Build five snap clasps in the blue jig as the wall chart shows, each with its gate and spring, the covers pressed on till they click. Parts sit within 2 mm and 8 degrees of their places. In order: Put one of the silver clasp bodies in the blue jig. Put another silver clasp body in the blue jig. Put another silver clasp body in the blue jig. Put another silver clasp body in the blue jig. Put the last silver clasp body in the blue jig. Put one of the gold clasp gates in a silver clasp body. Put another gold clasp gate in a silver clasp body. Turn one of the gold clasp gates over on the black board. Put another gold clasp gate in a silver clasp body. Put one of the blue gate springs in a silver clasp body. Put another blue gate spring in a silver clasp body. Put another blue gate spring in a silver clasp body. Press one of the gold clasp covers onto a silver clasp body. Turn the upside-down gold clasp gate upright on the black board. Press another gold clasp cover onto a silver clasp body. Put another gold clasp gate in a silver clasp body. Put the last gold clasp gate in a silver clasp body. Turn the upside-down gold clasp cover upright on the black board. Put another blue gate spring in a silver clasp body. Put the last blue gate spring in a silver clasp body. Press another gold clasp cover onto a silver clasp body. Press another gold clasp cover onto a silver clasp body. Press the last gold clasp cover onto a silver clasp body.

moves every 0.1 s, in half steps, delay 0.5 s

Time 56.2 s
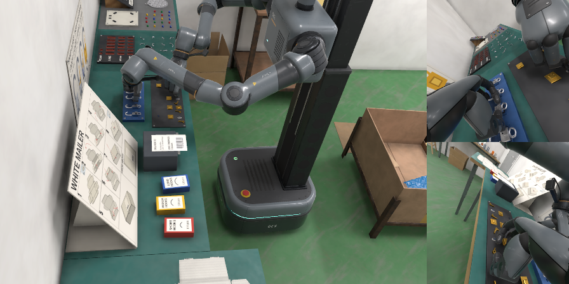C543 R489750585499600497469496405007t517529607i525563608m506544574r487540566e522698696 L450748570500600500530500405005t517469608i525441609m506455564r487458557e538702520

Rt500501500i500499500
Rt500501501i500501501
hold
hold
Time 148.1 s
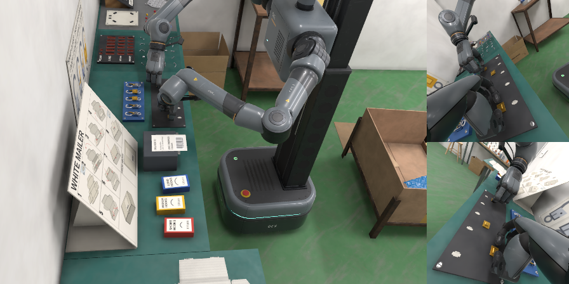C543 R469749596500600500489500401004t517532607i525560609m506543574r487540567e514676690 L485750550500600500528500404004t517468608i525439609m506456575r487460567e569699488

hold
Rt500504500i500497500 Lt500497500i500502501
Rt500506500i500495500 Lt500494500i500504501
Lt500499500
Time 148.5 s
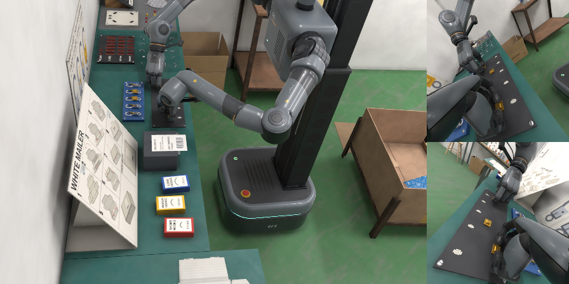C543 R468751596500600500489500401004t517532607i525560609m506543574r487540567e514677690 L484752550500600500528500404004t517468608i525439609m506456575r487460567e569700489

Ri500495500 Li499505500
Rt500499500i500499500 Lt501498498i500502499
Rt500501498i500497498r500500499 Lt501494497i500503498m500500498r500500498
Rt501504498i500496497m500500497r500500497 Lt502491496i500504497m500500497r500500497
Rt501506497i500495497
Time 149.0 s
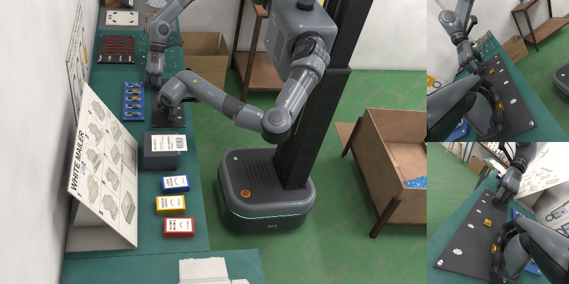C543 R468751596500600500489500401000t517534607i525558609m506543574r487540567e514677690 L484752550500600500528500404003t517468608i525441609m506456575r487460567e568700489

R500500500m500500497r500500497 L500500500t501492497m500500497r500500497
R500494500i500494497m500500497r500500497 L500494500i499506497m500500497r500500497
R498484499m500500497r500500497 L496486501m500500497
R491472497m500500497r500500497 L483470501m500500497r500500497
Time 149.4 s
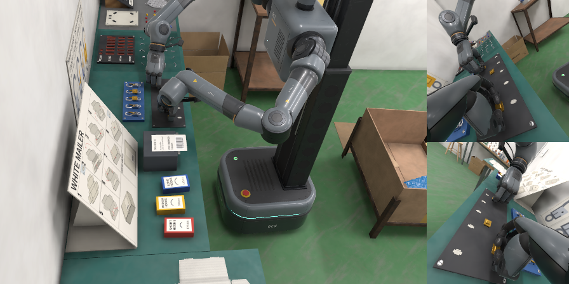C543 R468751596500600500489500401000t517535607i525556609m506543574r487540566e514677690 L484751550500600500528500404003t517468608i525442609m506456574r487460567e568700489

R477466494500498500500 L465462499
R451470488500496500500m500500497r500501497 L434468495m500500497r500500497
R431478481500496500500 L408480492
R427492479500496500500 L399492493m500500497r500499498
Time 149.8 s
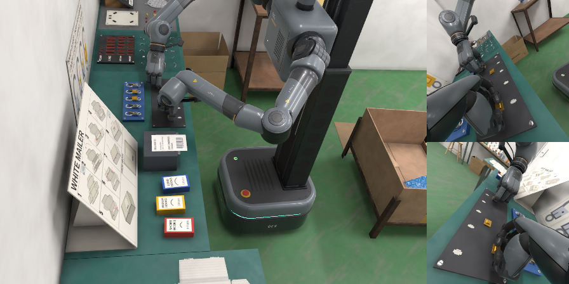C543 R468751596500600500489500401000t517535607i525556609m506543571r487540563e514677690 L485751550500600500528500404002t517467608i525442609m506456570r487460563e569700489

R432502481m500501498r500501498 L405502495
R448508486502498501500 L423508495
R461512489 L444510496m500499499r500499499
R475512492499498502500 L465514497
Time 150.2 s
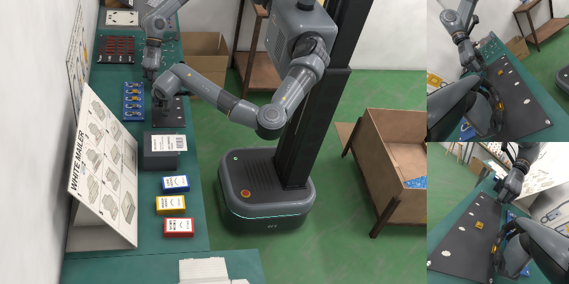C543 R463744595500600500491500400000t517535607i525556609m506544568r487540559e512675687 L477744549500600500528500404002t517467608i525442609m506456567r487460559e562699492

R489512496 L482514498
R496506501 L492508499
L498502499
hold
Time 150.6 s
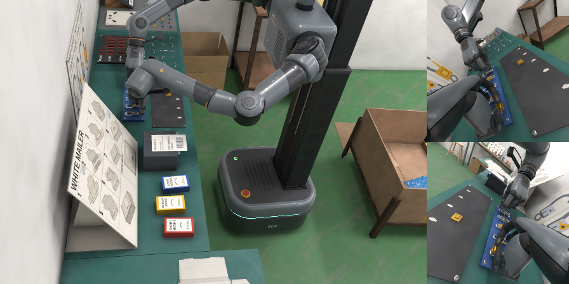C543 R449744591500600500493500400000t517535607i525556609m506544565r487542557e509680674 L457745548501600501528501404002t517467608i525442609m506456564r487459558e546697505

hold
hold
hold
hold
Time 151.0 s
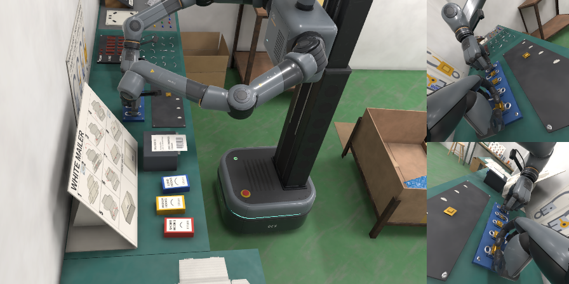C543 R445747590500600500494500400000t517535607i525556609m506545564r487542556e508682670 L451747548500600501528501404003t517467608i525442609m506455564r487458557e542697510

R500500500 L501500498500496500500e503494492
R499502502 L501502498500492500500
R499504502 L501504498
R500506500 L500508500
R500506500
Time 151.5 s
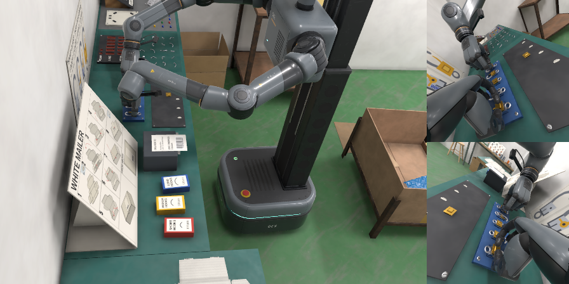C543 R445747590500600500494500400000t517535607i525556609m506545564r487542556e508682670 L451747548500600500528500404003t517467608i525442609m506455564r487458557e542697510

R502506501 L500504500
hold
hold
hold
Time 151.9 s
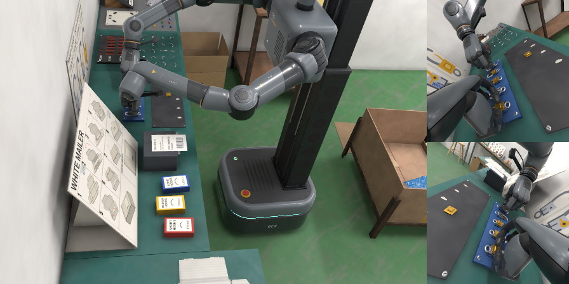C543 R445747590500600500494500400000t517535607i525556609m506545564r487542556e508683670 L451748547500600500531500405003t517467608i525442609m506455564r487458557e543696509

hold
hold
R500508500 Lt501497498i500503498
R500516500 Lt501500500i500501500
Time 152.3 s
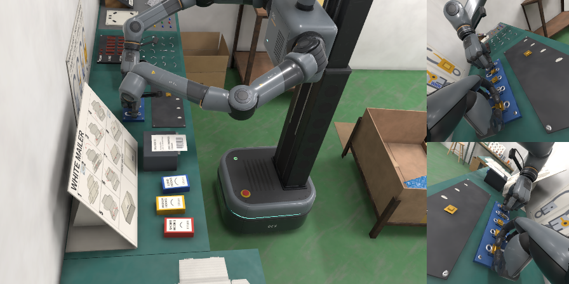C543 R445748590500600500494500400000t517535607i525556609m506545564r487542556e508683670 L451749548500600500531500405003t517467608i525442609m506455564r487458557e543697509

R500520500 L500502500t500501500i500499500
R500524500 Lt500502500i500498500
R499526502 L498500499
R499526502 L497496501i500498500m500500502r500501502
L495496503m500501505r500501505
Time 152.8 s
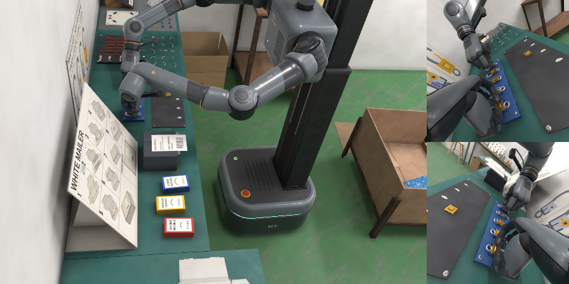C543 R445748590500600499494499400000t517535607i525556609m506545564r487542556e508683670 L451749548500600500531500405003t516467608i525442609m506455564r487458557e543697509

Lt501500500m500502507r500501505
R499516502 L495502503m500501508r500501506
R501506503 L496504501r500501505
R502498501 L496506501m500500504
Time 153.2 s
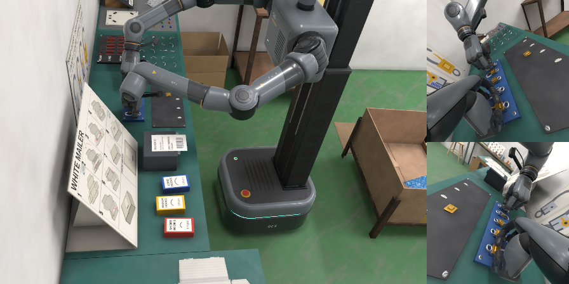C543 R445749590499600499494499400000t517534606i525556608m506545564r487542556e508684669 L452748548500600500531500405005t517469608i525440609m506455564r487458557e543697509

R502494501 L498506499m500500502r500500502
R502492501 Lr500500501
Lt500499500
hold
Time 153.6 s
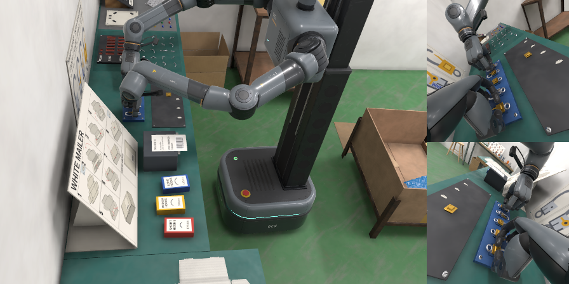C543 R445749590499600499494499400000t517534606i525556608m506545564r487542556e508684669 L452748548500600500531500405005t517469608i525439609m506457571r487459562e542697509

hold
hold
hold
hold
